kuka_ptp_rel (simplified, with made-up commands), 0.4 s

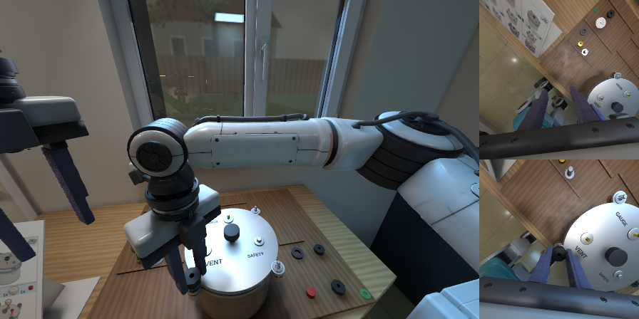R joints 110 2 -89 93 110 -91 -134, 356 68 190, 0 -1 -100, 71 -70 0, 31. L joints 150 48 -113 108 -47 102 116, 340 226 339, 1 1 -100, 86 -50 0, 50. Torso joints 361. Base. Camera 162 -8 514, 91 -7 -41, -8 -100 0

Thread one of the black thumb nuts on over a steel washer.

R: PTP_REL {A1 0.03, A2 0.03, A3 0.02, A4 0.08, A5 0.01, A6 0.01, A7 0.06}
R: GRIP(49.7)
L: PTP_REL {A1 0.05, A2 0.00, A3 0.03, A4 0.04, A5 0.04, A6 0.01, A7 0.05}
